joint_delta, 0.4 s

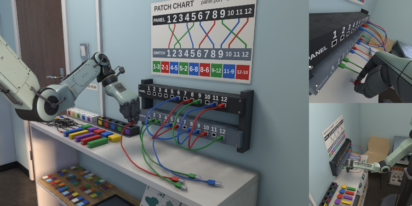R joints -96 35 78 -41 -112 104, 150 626 129, 5 24 -97, 95 -32 -4, 1, tips 18 41 149, 21 69 151, 8 54 76, -14 51 67. Torso joints 644. Base. Camera 698 -254 411, -45 87 -20, 89 45 0

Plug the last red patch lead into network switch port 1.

R500499502500501499499t502509498i501491498m500500501r500499502
